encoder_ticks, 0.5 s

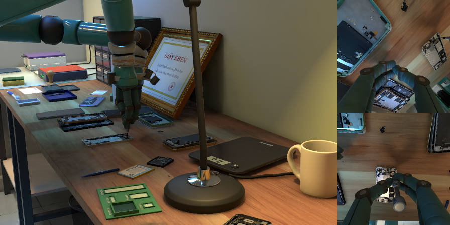R joints 136 49 -118 100 111 -56 151, 510 -97 64, 1 0 -100, 9 -100 0, 3, tips 0 -10 145, 12 9 146, -12 13 145. L joints 105 33 -73 58 -79 91 -91, 563 42 38, -28 -12 -95, -70 -65 29, 0, tips 0 6 145, 12 -4 146, -12 -3 146. Torso joints 381. Base. Camera 71 -1256 391, 43 87 -25, 90 -45 -2
3595,2607,701,3185,3309,1408,3768,3,0,-10,145,12,9,146,-12,13,145,3247,2429,1216,2712,1153,3083,1012,0,0,6,145,12,-4,146,-12,-3,146,381,0,0,2048

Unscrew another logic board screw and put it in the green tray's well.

3592,2605,700,3185,3306,1411,3771,0,0,4,138,12,4,144,-12,-4,137,3247,2428,1216,2711,1153,3083,1012,0,0,4,144,12,-2,145,-12,-2,146,381,0,0,2048
